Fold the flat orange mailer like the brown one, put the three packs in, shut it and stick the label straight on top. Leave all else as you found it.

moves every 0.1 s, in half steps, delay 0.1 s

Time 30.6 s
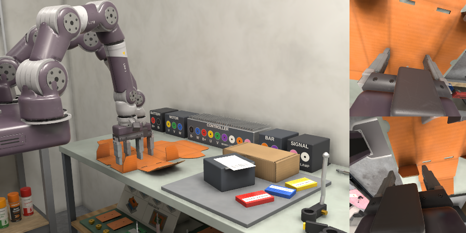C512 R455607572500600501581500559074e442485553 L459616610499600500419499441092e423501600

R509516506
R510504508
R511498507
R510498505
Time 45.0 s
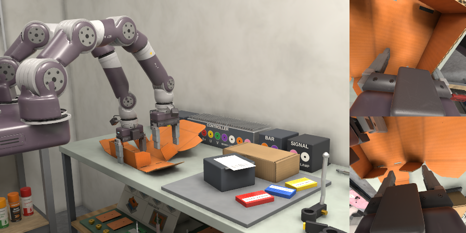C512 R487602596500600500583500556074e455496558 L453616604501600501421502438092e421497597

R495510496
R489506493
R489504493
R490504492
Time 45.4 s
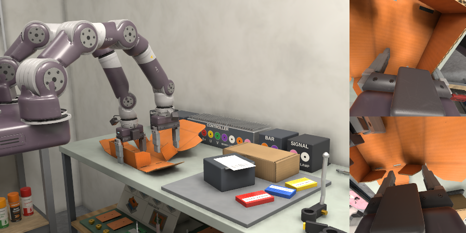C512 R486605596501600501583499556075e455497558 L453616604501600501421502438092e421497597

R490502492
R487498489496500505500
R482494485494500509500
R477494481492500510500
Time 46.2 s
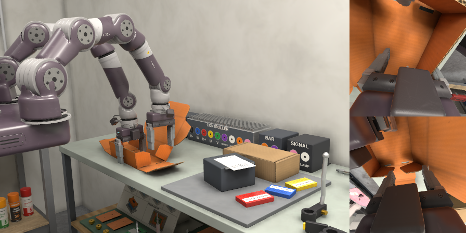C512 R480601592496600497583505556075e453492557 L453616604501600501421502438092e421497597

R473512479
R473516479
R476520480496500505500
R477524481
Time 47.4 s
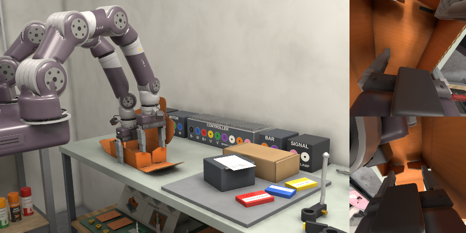C512 R474601587501600501583499556072e449488555 L453616604501600501421502438092e421497597

hold
R494524494498500501493 L493474497
R497526495 L492428498
R498524497 L491398512
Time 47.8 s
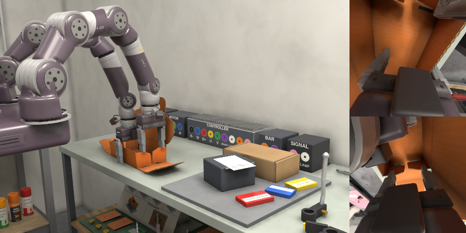C512 R474602587500600500583500556064e449488555 L452614604500600501421501438093e420496597

R498526497 L484402531
R497526495 L476426561
L468452587
L459476595
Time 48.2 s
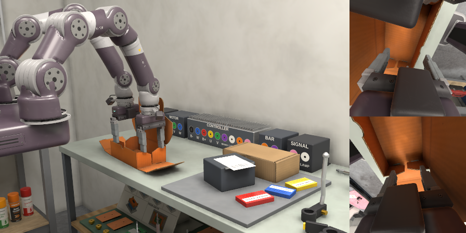C512 R474602587501600501583499556064e449488555 L449595610501600500422501438093e411481599

L454492594
L450498591
L449500589500500500500
L446502589496502498500
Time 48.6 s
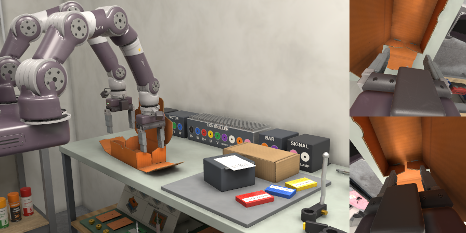C512 R474602587501600501583499556064e449488555 L440592630501600499422500438093e405478611

L445504587492504495500
L444506585491506494500
L445512583491506494500
L449532573491506494500
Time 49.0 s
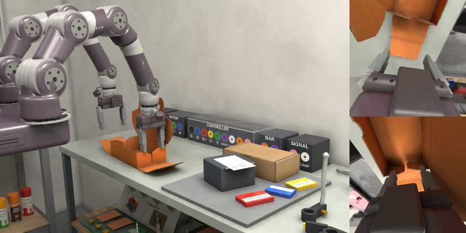C512 R474602587501600501583498556065e449488555 L427593650505600492420500441093e395482627

L457552561491506494500
L477576535494504494500
L493586511498504497500
L500558500499502498500
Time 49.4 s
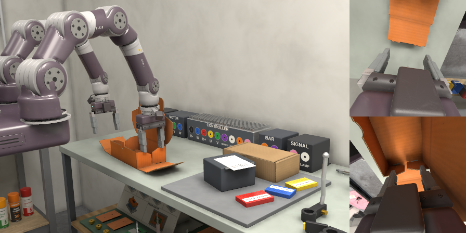C512 R474602587501600501583498556065e449488555 L421604661509599486418500443093e392491636

L501520497
hold
hold
L503500501
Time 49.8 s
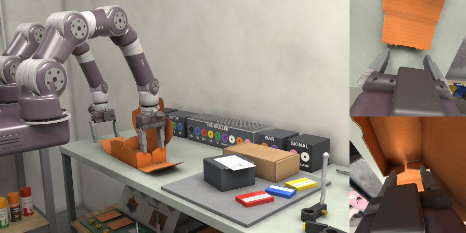C512 R474602587501600501583498556064e449488555 L420611660510598485417500444093e393497638

hold
L504500502
L507502503
L507502503
hold
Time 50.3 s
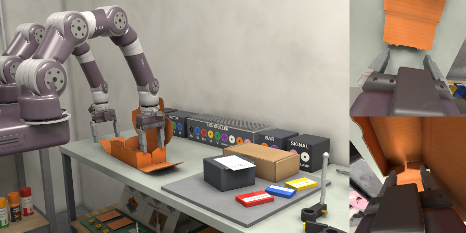C512 R474602587501600501583498556064e449488555 L421611661510598485417500444093e393497638

L502500499
hold
L502500499500500500480
L506500494
L511500487
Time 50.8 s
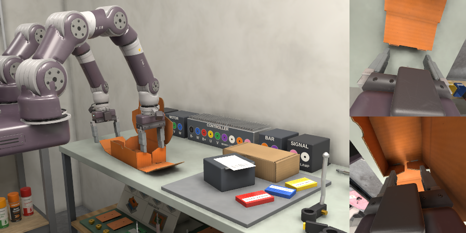C512 R474602587501600501583498556064e449488555 L421611661510598485417500444073e394497638

L514496485
L512490486
L512482488501500502500
L512476486502500503500
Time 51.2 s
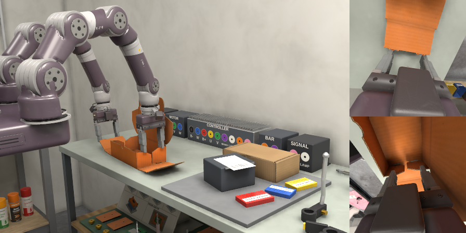C512 R474602587501600501583498556064e449488555 L423610658510598486417500444073e395496636

L517468478505500504500
L521458473509500506500
L528450462511502507500
L536446452511502507500
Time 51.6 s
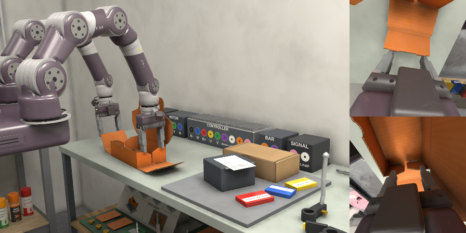C512 R474602587501600501583498556064e449488555 L426602653506599491417500444073e397489631

L543452444510500508500
L547460439511500510500
L548474436
L548486436
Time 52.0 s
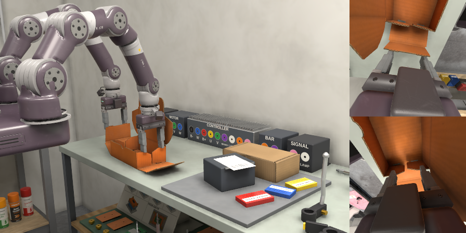C512 R474602587501600501583498556064e449488555 L436592639500600500417500444073e402479615

L541498447
L532510460
L523520472
L515526482
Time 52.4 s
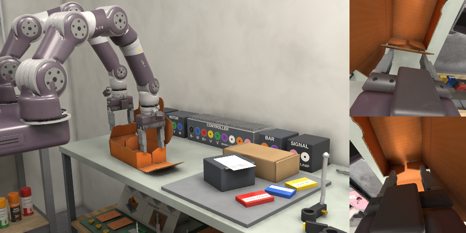C512 R474602587501600501583498556064e449488555 L442592630500600500417500444073e406479611

L506530491
L503530498500500500500
L502528499
L503526498
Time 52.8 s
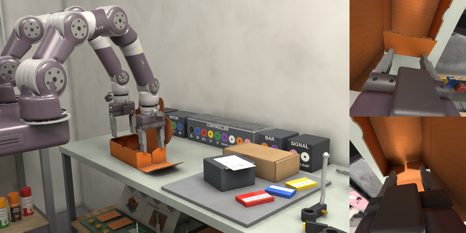C512 R474602587501600501583498556064e449488555 L443598628500600500417500444073e409484611

L504520495
L504522495
L502522496
L503520498
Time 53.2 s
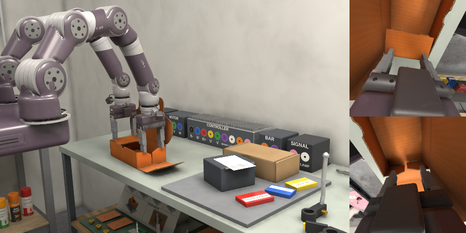C512 R474602587501600501583498556064e449488555 L444599627499600500417499444073e410485610

L502516499
L502514499
L503514498
L504514495
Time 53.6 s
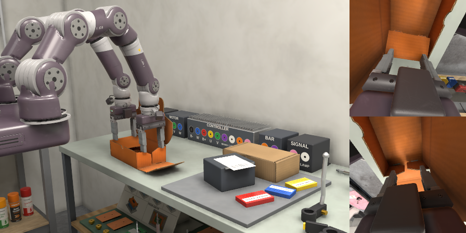C512 R474602587501600501583498556064e449488555 L444600627499600500417499444073e411485610

hold
L505514492
L512514486
L519514477
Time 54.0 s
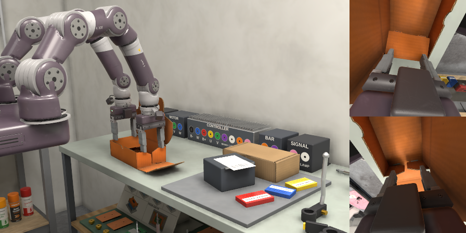C512 R474602587502600501583498556065e449488555 L444600626498600501417499445072e411485609

L522522470
L524534469
L519542477
L510544489
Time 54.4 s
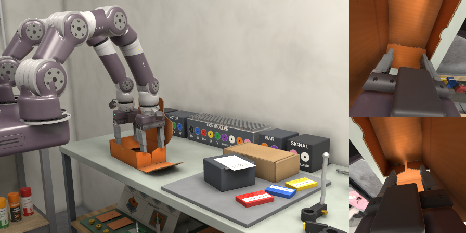C512 R474602587501600501583498556064e449488555 L448604621499600501417499445073e414488607

L503546498
L499548503
L496534509
L490516515
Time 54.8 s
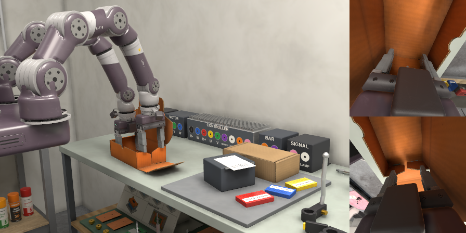C512 R474602587501600501583498556064e449488555 L448614621500600500417500444073e417495608

L488504519
L483506522
L485504521
L486502520
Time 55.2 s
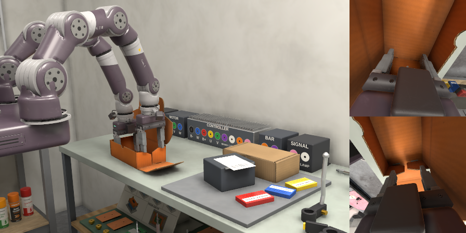C512 R474602587501600501583498556065e449488555 L446615624501600500417500444073e416496611

L488502519
L489500516
L493500511
hold
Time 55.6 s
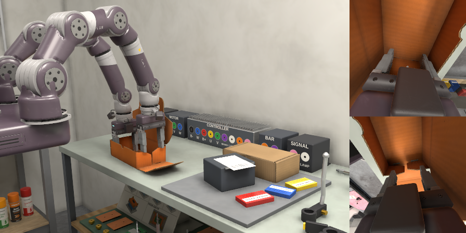C512 R474602587501600502583498556065e449488555 L445615626500600500417500445073e416496612

hold
L494500509
L493500511
hold
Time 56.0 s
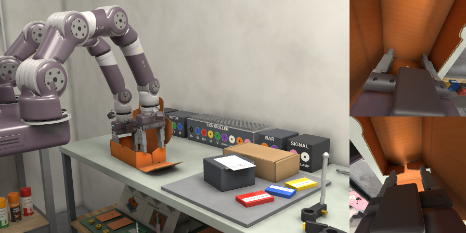C512 R474602587501600502583498556065e449488555 L445615626500600501417500445073e416496612

hold
hold
L494500509
L492500510
hold
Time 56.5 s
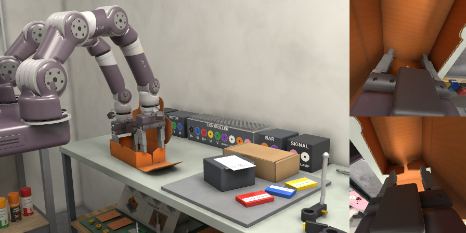C512 R474602587501600502583498556065e449488555 L444615627500600501417500445073e415496612

L492498510
hold
hold
L496502505
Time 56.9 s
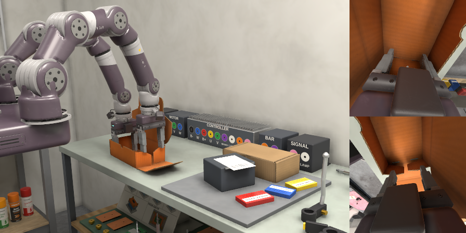C512 R474602588501600502583498556065e449488555 L444615627500600501417500444073e415496612

L499504503
L500504500
L502502496
L506496491
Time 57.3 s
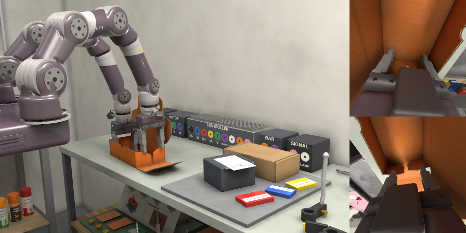C512 R474602588501600501583498556065e449488555 L444615626500600500417500444073e415497612

L510482489
L508452493
L503424498
L501416502
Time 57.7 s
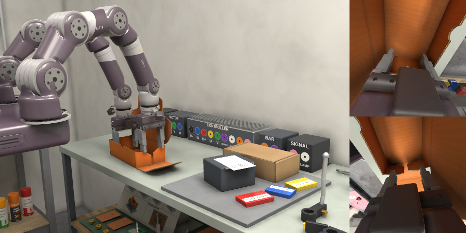C512 R474602588501600501583498556065e449488555 L445606625500600500417501444073e413489610

L497426507
L490456515
L486486523
L487508524
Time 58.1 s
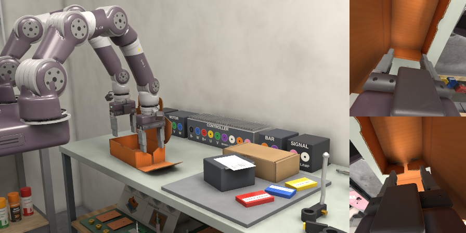C512 R474602587501600501583498556065e449488555 L444596627501600500417501444073e409482609

L488518519
L495522510
L499522503
L502518499
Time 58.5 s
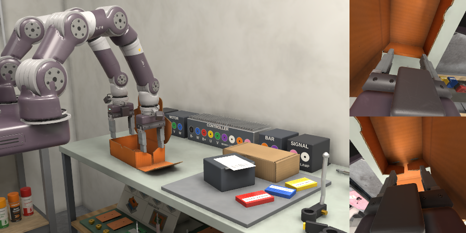C512 R474602588501600501583498556065e449488555 L442600630500600500417500444073e409484612

L501518497
L498520497
L496524498
hold
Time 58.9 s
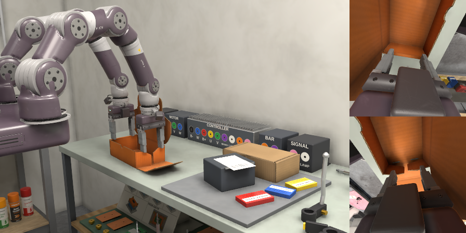C512 R474602588501600501583499556064e449488555 L442600630500600500417500444073e409485612

hold
R495520499
R491516505 L498524497
R490512511
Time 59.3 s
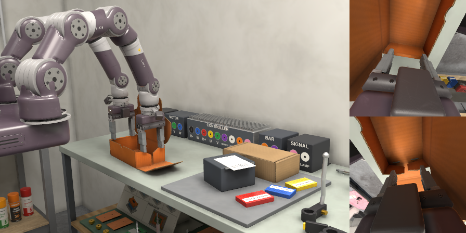C512 R474602588501600501583499556064e449488555 L442600630499600500417499444073e409485612

R493506511
R494484506
R499462503
R501466502
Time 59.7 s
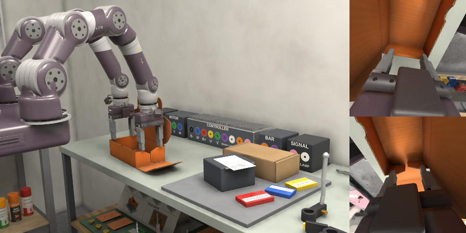C512 R472599589500600500583500556066e448487556 L442600630499600500417499444073e409485612

hold
hold
hold
R523492465500500500508
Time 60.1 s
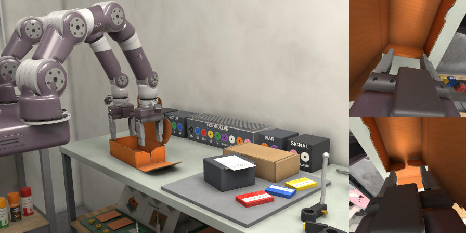C512 R472596589500600500583500556066e447484555 L442600630499600500417499444073e409485612

R545484428
R554486411504500502500
R555494413505500504500
R558502414506500506500
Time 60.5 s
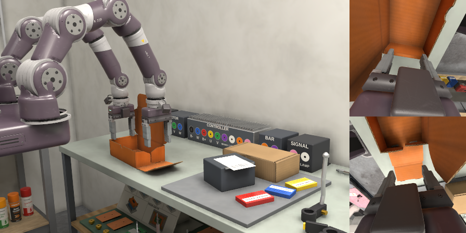C512 R482594572498600503583500556074e453480544 L442600630499600500417499444073e409485612

R558512418510500508500
R552530428511500507500
R542552442511500507500
R524578467509500506500
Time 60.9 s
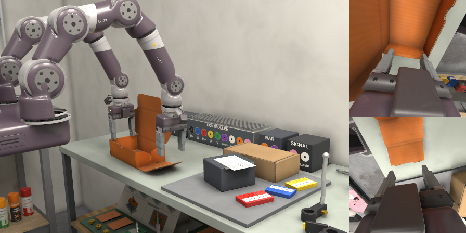C512 R492598558493599510583500556074e461482535 L442600630499600500417499444073e409485612

R506588491508502505500
R494560509
R490522518
R488498519
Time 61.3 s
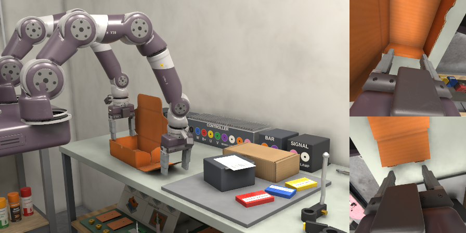C512 R493612556490598515583500555074e469494533 L442600630499600500417499444073e409485612

R490488515
R490478515497500499500
R488472519496500498500
R483462526492498495500
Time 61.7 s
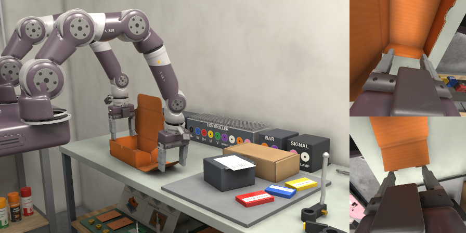C512 R491609560491599513583500555074e467492535 L442600630499600500417499444073e409485612

R478456532490498495500
R472448543489500493500
R466446551489500493500
R459454560489500493500
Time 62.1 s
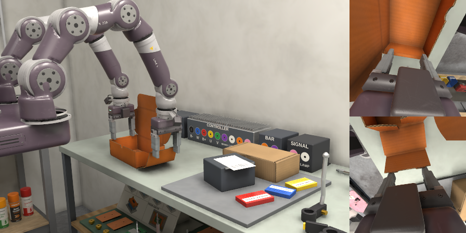C512 R485597568497600505583500555074e457482542 L442600630499600500417499444073e409485612

R455464565489500493500
R456476566
R459488564
R466504551
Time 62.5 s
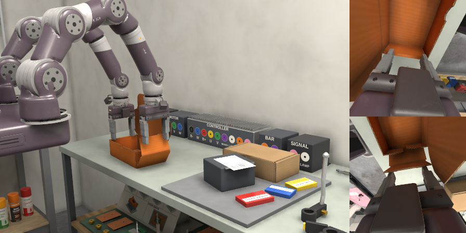C512 R476591582500600500583500555074e448480549 L442600630499600500417499444073e409485612

R474512539
R483522526
R490528515
R497530507
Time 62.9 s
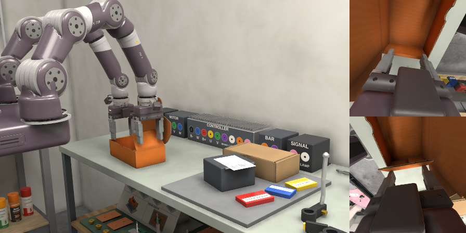C512 R472595588500600500583500555074e446483554 L442600630499600500417499444073e409485612

R499528503
R498528501
R499524503
R498520504
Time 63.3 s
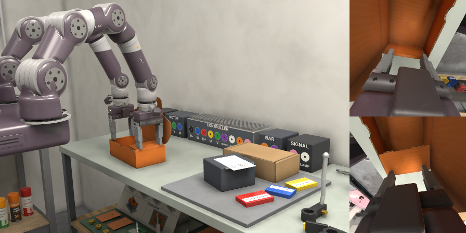C512 R471599589499600500583500555074e447486555 L442600630499600500417499444073e409485612

R498524504
R499522503
R499520503
hold
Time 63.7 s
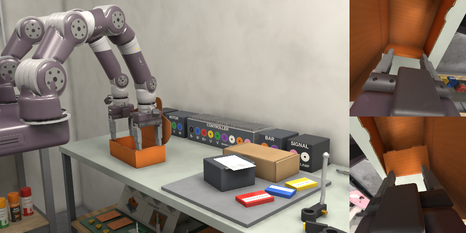C512 R470600590500600500583501556074e447487557 L442600630499600500417499444073e409485612

R499514503
hold
R498514504
R497514507
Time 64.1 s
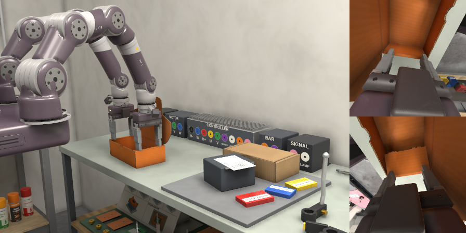C512 R470600590500600499583501556074e447487557 L442600630499600500417499444073e409485612

R495514508
R489514516
R482516528
R479526531
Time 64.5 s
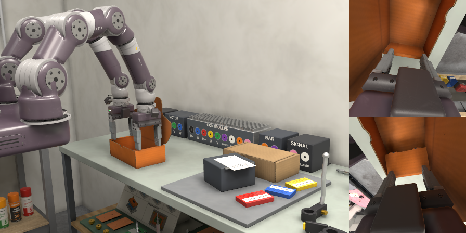C512 R469600591500600498583501556073e446488558 L442600630499600501417499444073e409485612

R478538532
R486550520
R496550509
R501548502
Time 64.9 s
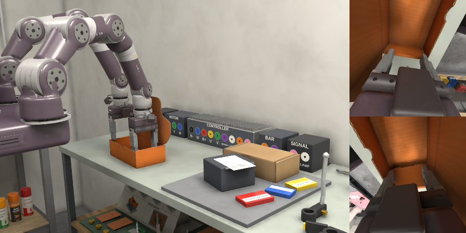C512 R466608596500600499583501556074e445493562 L442600630499600500417499444073e409485612

R504546495
R508530490
R511514484
R514508477
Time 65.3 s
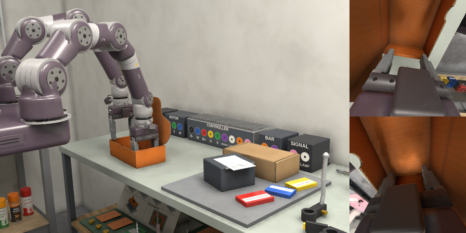C512 R467615596500600501583500555074e447499564 L442600630499600500417499444073e409485612

R517506474
R515504475 L496524498
R513502478
R512500481
